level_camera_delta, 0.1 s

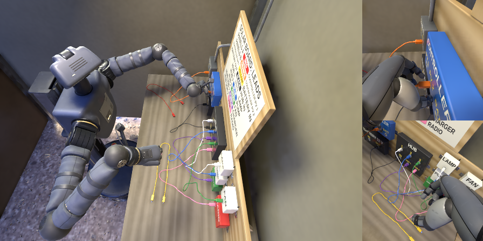R -88 753 333, -6 97 25, 97 0 25, 24, tips 15 20 125, 15 74 125, 7 43 74, -10 40 66, -21 39 60. L 215 900 833, 61 78 11, 18 1 -98, 26, tips 14 -18 124, 15 -74 125, 6 -43 74, -10 -40 66, -22 -39 60. Base. Camera 1116, 4 83 56, 100 -5 0

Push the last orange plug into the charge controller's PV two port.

R500500499500500500499t500500500i500500500m500500500r500500500l500501500 L476476499499499501504t506505501i500500500m500500500r500500500l500500500 B500500500
